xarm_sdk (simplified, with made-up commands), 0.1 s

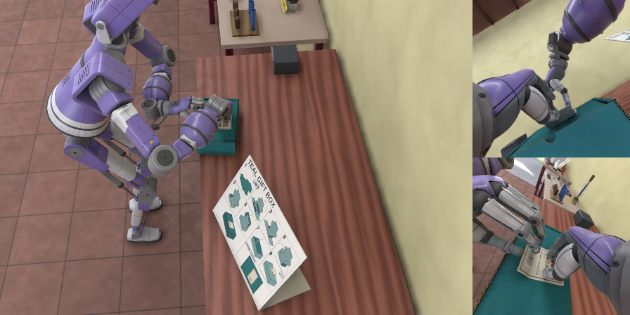R 448 -90 875, -5 3 -100, 35 94 1, 25, tips 15 27 124, 21 67 126, 4 66 125, -13 67 122. L 383 -85 904, 87 -16 -47, -46 8 -88, 26, tips 15 -26 124, 21 -67 125, 4 -67 125, -13 -68 122. Base. Camera 421 -1482 2399, 4 62 -79, 100 -8 -2
right.set_servo_cartesian([447.6, -89.8, 874.8, 179.2, -3.3, 159.5])
right.set_gripper_position(223)
right.move_thumb(14.8, 26.7, 124.1)
right.move_index(20.8, 67.2, 125.6)
right.move_middle(4.1, 66.4, 125.2)
right.move_ring(-12.8, 67.5, 122.0)
left.set_servo_cartesian([383.1, -84.6, 903.8, -117.9, -0.2, -100.5])
left.set_gripper_position(229)
left.move_thumb(15.2, -26.5, 123.9)
left.move_index(21.1, -67.4, 125.4)
left.move_middle(3.7, -67.2, 125.5)
left.move_ring(-12.9, -67.8, 121.9)
base.move(0.0, 0.0, 0.0)

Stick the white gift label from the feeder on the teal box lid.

right.set_servo_cartesian([446.2, -92.0, 868.6, 180.0, -3.9, 159.5])
right.set_gripper_position(249)
right.move_thumb(14.9, 26.0, 124.1)
right.move_index(20.7, 66.5, 125.6)
right.move_middle(4.0, 70.9, 127.9)
right.move_ring(-12.8, 67.1, 122.0)
left.set_servo_cartesian([383.6, -84.8, 903.6, -117.9, -0.2, -100.6])
left.set_gripper_position(230)
left.move_thumb(15.0, -25.7, 123.9)
left.move_index(21.0, -66.6, 125.6)
left.move_middle(3.7, -67.0, 125.5)
left.move_ring(-12.9, -67.6, 121.4)
base.move(-0.1, 0.0, 0.0)
